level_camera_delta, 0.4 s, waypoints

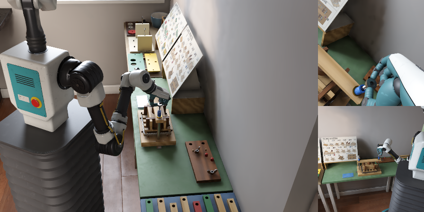R 33 960 1382, 0 100 7, 93 -3 37, 9, tips 18 30 106, 18 63 108, 6 45 63, -10 42 56, -22 41 51. Base. Camera 1195, 2 57 82, 100 -3 0

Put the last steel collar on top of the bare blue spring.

R500505500500500500491t500502498i501495498m500500500r500500500l501499501 B500500500
